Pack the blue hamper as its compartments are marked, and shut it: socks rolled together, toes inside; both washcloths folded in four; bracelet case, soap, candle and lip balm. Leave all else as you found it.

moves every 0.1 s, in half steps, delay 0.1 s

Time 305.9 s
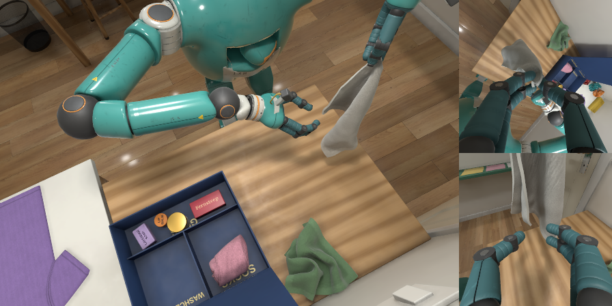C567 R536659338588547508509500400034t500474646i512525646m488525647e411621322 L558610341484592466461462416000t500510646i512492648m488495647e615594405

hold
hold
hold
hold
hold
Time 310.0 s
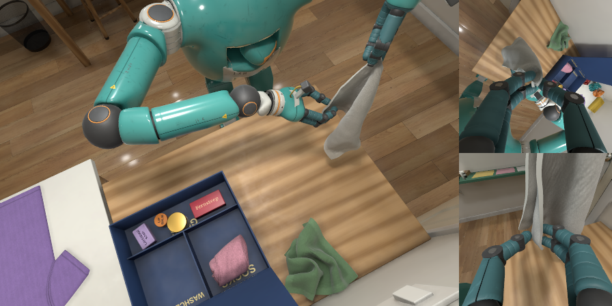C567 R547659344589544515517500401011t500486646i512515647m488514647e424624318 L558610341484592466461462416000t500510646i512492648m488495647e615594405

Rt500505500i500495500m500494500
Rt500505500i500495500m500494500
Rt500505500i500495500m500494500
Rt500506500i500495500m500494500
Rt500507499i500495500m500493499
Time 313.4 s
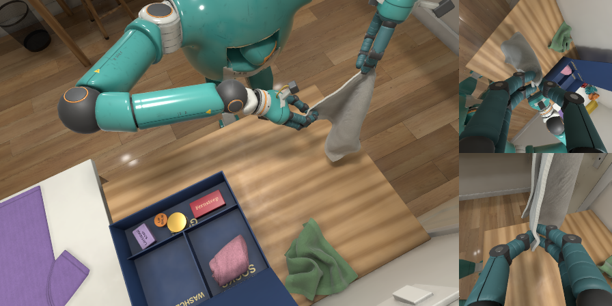C567 R535661339580559509519489402000t500493647i512507647m488506648e416614322 L557617342482592464469460414000t500509646i512492648m488495647e617596408

R460496487485498520500 L496528502500490504500
R459494485483498521500 L497528503500492504500
R459492485483498521500 L497528503501490506500
R461488484483500521500t500515493 L496528502499490507500
R463486485483500521500 L496530502499490507500
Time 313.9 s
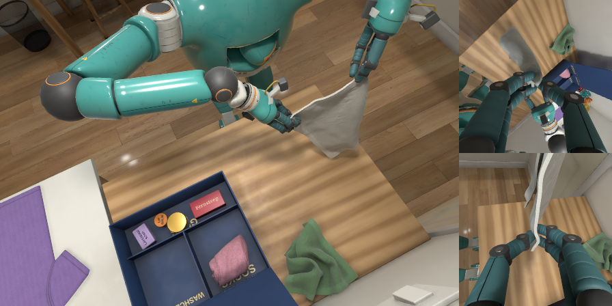C567 R523659335567574500524478405000t500493647i512507647m488506648e411608326 L556624343481591463480459411000t500509646i512492648m488496646e619599410

R466484486483498521500 L497530503501490506500
R468484487483498521500 L495530504501490506500
R470482487483498521500 L494530502501490506500
R473482488484500522500 L496528502501490506500
R477480488483500521500e513470510 L496528502501492506500
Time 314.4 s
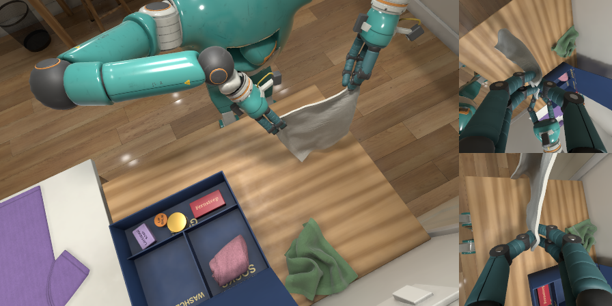C567 R514655331552584488530468410000t500493647i512507647m488506648e409602330 L555633343479590461491458410000t500509646i512492648m488497646e622602412

R481480491485498520500 L497528503500492504500e506502513
R483480492485498520500 L497524503498490505500e506502513
R484480494486500517500 L497522503498492505500
R489480494487500514500 L498524501500492504500
R491482495487498514500 L498520501500492504500
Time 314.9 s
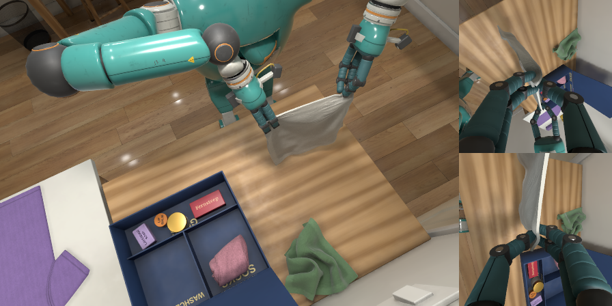C567 R508650329537590475537462415000t500493647i512507647m488506648e413595332 L554640344478588458500457410000t500509646i512493648m488498645e623603414

R491484495488500514500 L499518503502494504500
R494484496490500513500 L499516503502496504500
R497486497491500510500 L498514501499496503500
R497488499492500508500 L500512500499496503500
R497494499
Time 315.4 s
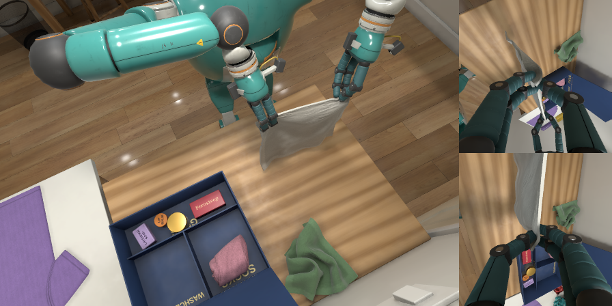C567 R507645328527590467542458419000t500493647i512507647m488506648e418591333 L553644344477587457507457410000t500509646i512493648m488498645e624605415

hold
hold
hold
hold
hold
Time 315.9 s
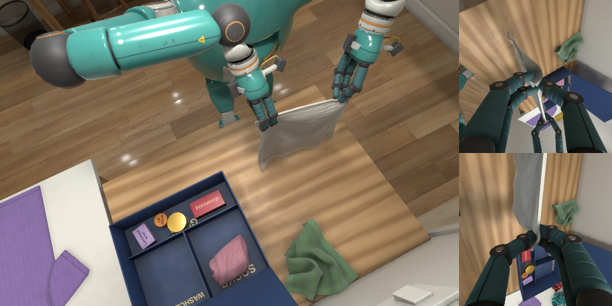C567 R507645327526590466542458420000t500493647i512507647m488506648e418590333 L553645344477587457507457410000t500509646i512493648m488498645e624606415

hold
hold
hold
hold
hold
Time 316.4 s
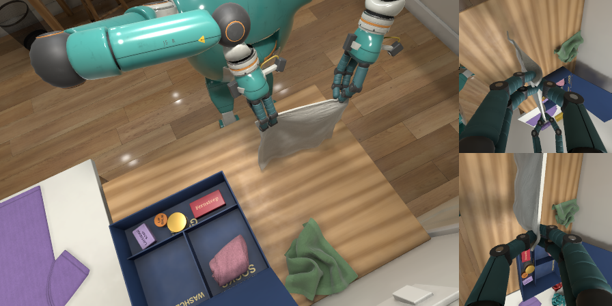C567 R507645328526590466542458420000t500493647i512507647m488506648e419590333 L553645344477587457507457410000t500509646i512493648m488498645e624606415

hold
hold
R503508492503498503500 L504508494504500498500
R506518484504498505500 L506518484507500497500
R510526474506500504500 L510526472507500497500
R515530465508500503500 L513530464508500499500
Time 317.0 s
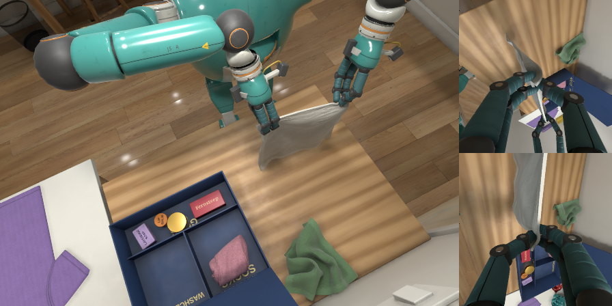C567 R508647325524592468544460419000t500493647i512507647m488506648e420591332 L554647342478589460507460409000t500509646i512493648m488498645e624606413

R516530461508500503500 L516528461507500501500
R515528459 L517526458505500502500
R515528459503500501500 L517528458504498500500
R515528459e513514490 L516528461e495508478
R515530459502500499500e511514491 L514530461e497508482
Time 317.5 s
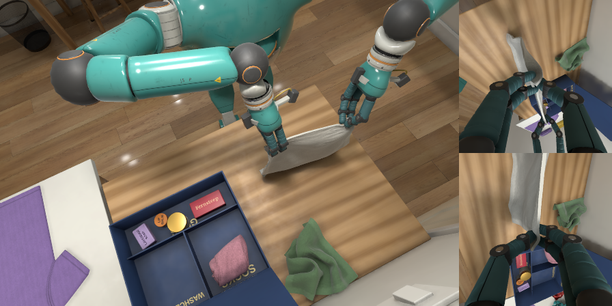C567 R512655315521594473545466417000t500493647i512507647m488506648e424596327 L558655331477591465508466406000t500509646i512493648m488498645e623610406

R514532461e510518489 L515530463500500500500e497512482
R513534464 L515532463
R513536464 L515534463
R513536464 L513536464
R513536464 L514536466
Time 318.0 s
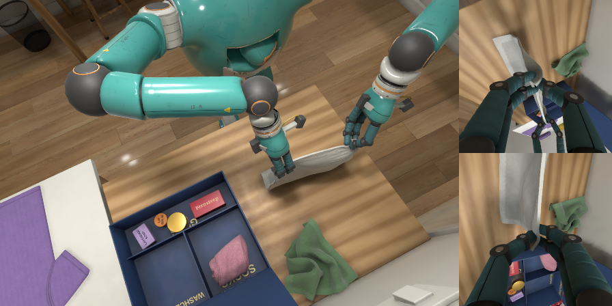C567 R515664304521594473545466417000t500493647i512507647m488506648e429601324 L561664321477591465507466406000t500509646i512493648m488498645e621614400

R512538467 L513536468
R512540467 L513536468
R512540467 L513538468
R510540467e516518491 L513538468
R511540469 L511540469
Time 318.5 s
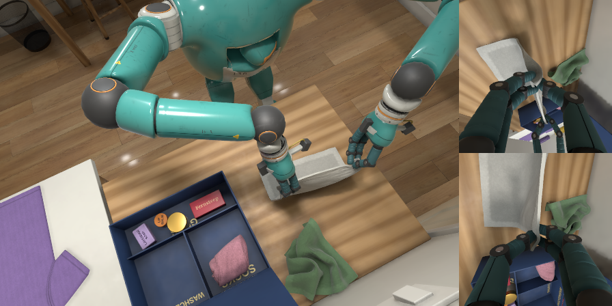C567 R519674295521594473545466417000t500493647i512507647m488506648e433607321 L565675311477591465508466406000t500509646i512493648m488498645e620619395

R511540471 L511538471
R507534475 L509532476
R505522482 L506520484
R503512492 L503512492
hold
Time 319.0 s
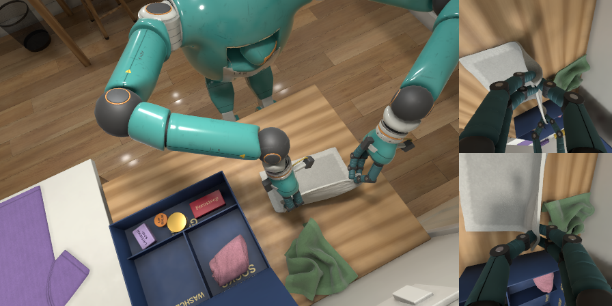C567 R521683289521594473544466417000t500493647i512507647m488506648e437612319 L567683305477591465508466406000t500509646i512493648m488498645e618624390

hold
hold
hold
R494500507497500499500 L498498510497500497500
R490500517495498498500 L491500519494502496500
R484500529489498496500 L485502530489504494500
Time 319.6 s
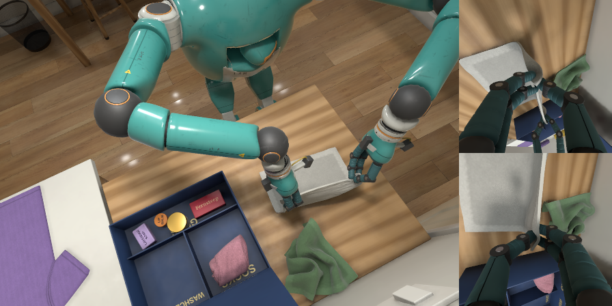C567 R521683290522593472544465418000t500493647i512507647m488506648e436612318 L567683306478590463507464407000t500509646i512493648m488498645e618624391

R482502538487496495500 L484506538486504493500
R481504541487496495500e473488507 L483510542486504493500
R482510540487496495500 L485512541488506492500e513492525
R484516539487496495500 L486518539488506492500
R485522537489498494500 L485522537486504493500
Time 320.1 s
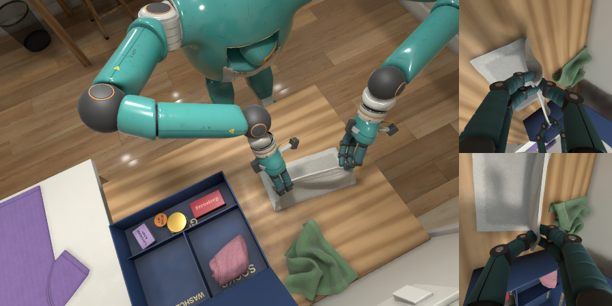C567 R516685300528588461545453425000t500493647i512507647m488506648e429610320 L562685316482586453500452412000t500509646i512493648m488498645e622623397

R485524535489498496500 L487524536486504493500
R486528534489496496500 L489526535489504494500
R487530532489496494500 L488530533489502494500
R487532532489498494500e499520494 L490532533487502495500
R487532530489498496500 L489532531487504495500
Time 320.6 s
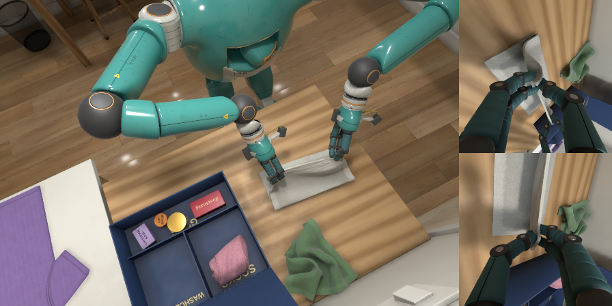C567 R513692309534581453544442432000t500493647i512507647m488506648e427615319 L559693326486581443494442419000t500509646i512493648m488499645e625627402

R489534529489496496500 L490534528488504497500
R489536524489496496500 L491538525489502496500
R490536522491498495500 L492536523489502496500e503528503
R493530518494500496500 L495528518i500513495e501522502
R497520512 L497520512497500499500e501518502
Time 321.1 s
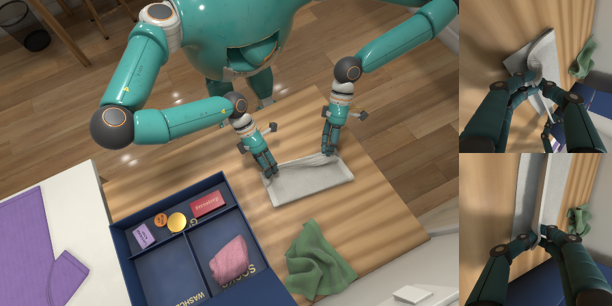C567 R510701316538575447543434438000t500493647i512507647m488506648e428624317 L556702333487575435489434426000t500509646i512493648m488499645e627635404

R498510505 L499510507497500499500
hold
L500502500
hold
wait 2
R500500500499498498500t500512494i500491496m500489495 Lt500489495i500511495m500503499
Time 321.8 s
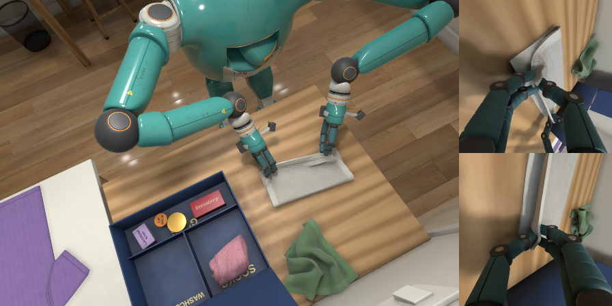C567 R510703317538575446543434439000t500493647i512507647m488506648e429627317 L556704334487574434489433427000t500509646i512493648m488499645e627638404

Rt500502497i500499498m500498497 Lt500497497i500502497m500495500
R497500499500500500500t500491499i500508499m500508498 Lt500507499i500493498m500486501
R499500498t500488499i500510499m500512498 Lt500510500i500490499m500484502
Rt500487500i500510500m500513500 Lt500510500i500489500m500484502
Rt500492500m500508500 Li500493500m500492501
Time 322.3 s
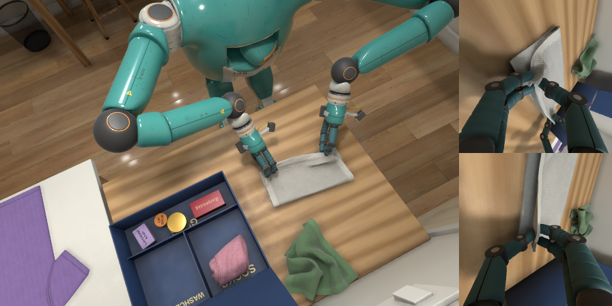C567 R510703317539574446543433439007t500487645i512513646m488511646e428627317 L556704334487574434489433427008t500514645i512488646m488489646e627638404

Rt500497500i500503500m500503500 Lt500502500i500497500m500497500
hold
Rt500501500i500499500 Lt500499500i500501500m500501500
L500498500
hold
hold
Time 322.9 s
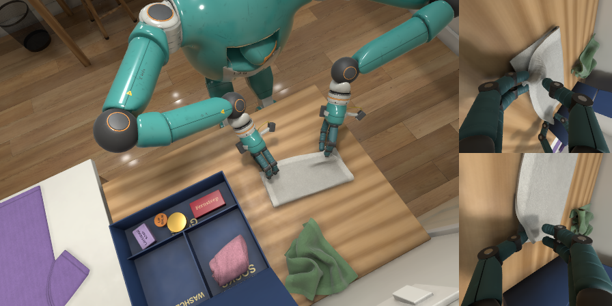C567 R510703317539574446543433439021t500481645i512518646m488518646e428627317 L556704334487574434489433427020t500519645i512482646m488482647e627637404

R500498500
L500498500
hold
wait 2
R495500504501500502500 L501500506502500499500
R491500510503500503500 L503500512504500498500
